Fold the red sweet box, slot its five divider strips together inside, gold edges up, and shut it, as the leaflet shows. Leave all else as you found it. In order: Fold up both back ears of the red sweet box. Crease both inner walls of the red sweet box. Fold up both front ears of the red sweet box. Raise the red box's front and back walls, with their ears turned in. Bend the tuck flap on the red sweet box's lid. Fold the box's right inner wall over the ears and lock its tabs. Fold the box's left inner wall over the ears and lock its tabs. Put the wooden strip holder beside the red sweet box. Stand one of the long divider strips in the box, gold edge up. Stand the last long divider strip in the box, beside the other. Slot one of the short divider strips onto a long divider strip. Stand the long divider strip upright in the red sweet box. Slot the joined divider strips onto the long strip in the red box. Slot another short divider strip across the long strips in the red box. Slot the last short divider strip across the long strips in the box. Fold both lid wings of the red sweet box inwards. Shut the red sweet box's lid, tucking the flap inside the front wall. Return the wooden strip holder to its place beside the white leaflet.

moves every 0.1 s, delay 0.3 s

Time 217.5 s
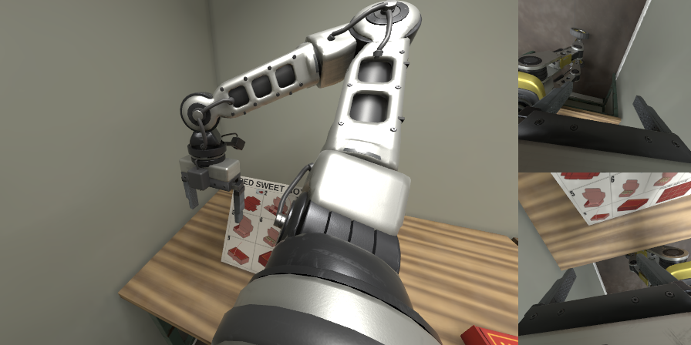C529 R475569324499600496592500462109e544490329 L412572176508597525405500530110e448539106 E431529

R499500500
hold
hold
hold
hold
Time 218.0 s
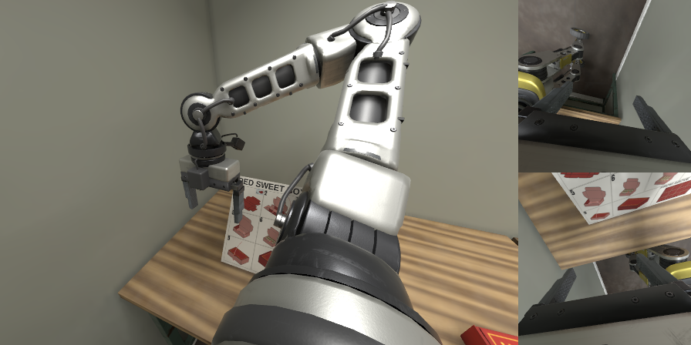C529 R474569324498600495592500462109e544490330 L412572176508597525405500530110e448539106 E431529

hold
hold
hold
hold
hold
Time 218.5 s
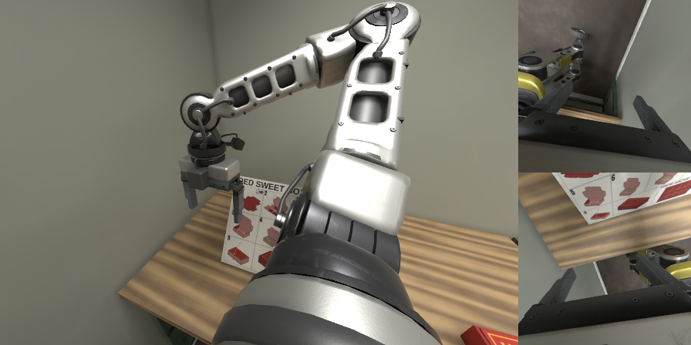C529 R474569324498600495592500462109e544490330 L412572176508597525405500530110e448539106 E431529

done
